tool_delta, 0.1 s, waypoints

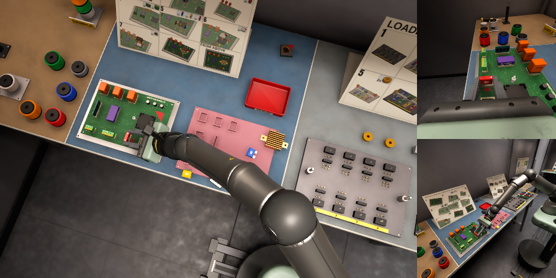R -234 1002 257, -83 50 25, 29 0 96, 28. Base. Camera 1048, 0 97 25, 100 0 0

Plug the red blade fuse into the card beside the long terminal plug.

R490500506501501500472 B500500500
